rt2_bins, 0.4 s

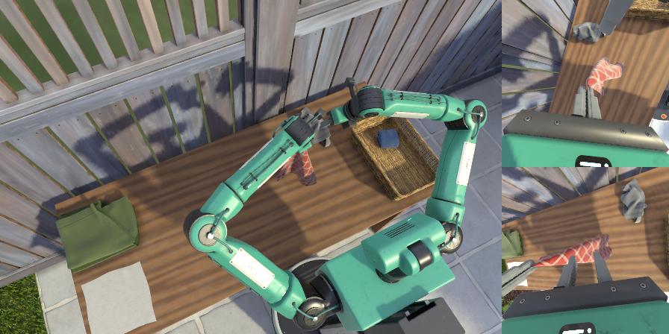R 554 -98 1293, 36 25 -90, 0 -96 -27, 30. L 557 32 1293, 38 -28 -88, -93 -12 -35, 2. Base. Camera 75 438 2326, 39 -19 -90, -43 -90 1

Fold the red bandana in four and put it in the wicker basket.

0 127 125 130 128 128 128 178 128 128 128 128 128 128 254 128 128 128
